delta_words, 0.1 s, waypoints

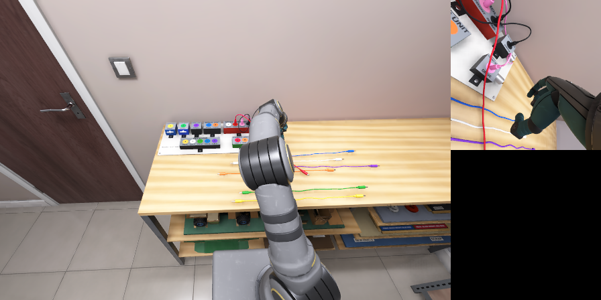R 251 523 575, 42 89 -15, 33 1 94, 24, tips 14 14 91, 13 65 91, 5 36 62. Base. Camera 645, 0 73 68, 100 0 0

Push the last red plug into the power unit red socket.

R right 57 down 49 near 69 tipnear 4 cw 22 tipright 7 open 1t499500501i500500500m500500500 B500500500
